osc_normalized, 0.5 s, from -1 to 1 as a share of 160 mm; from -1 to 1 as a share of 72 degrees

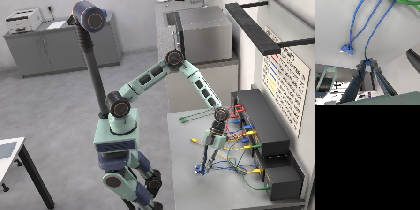R 425 -211 72, -39 -40 -83, 72 -70 0, 17. Base. Camera 313 -1231 1160, -6 83 -55, 99 -2 -13

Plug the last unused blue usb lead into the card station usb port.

[0.130, -0.004, 0.041, -0.001, -0.002, 0.517, 1.00, 0.000, 0.000, 0.000]
